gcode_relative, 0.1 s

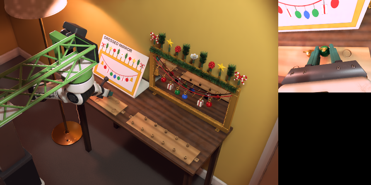R 733 253 50, 69 13 -71, 18 -98 0, 33. Base. Camera -329 -943 1545, 55 48 -69, 66 -75 0

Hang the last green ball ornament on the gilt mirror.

G91 G1 X1.9 Y-8.7 Z19.7 A0.0 B0.0 C0.0 S27.9
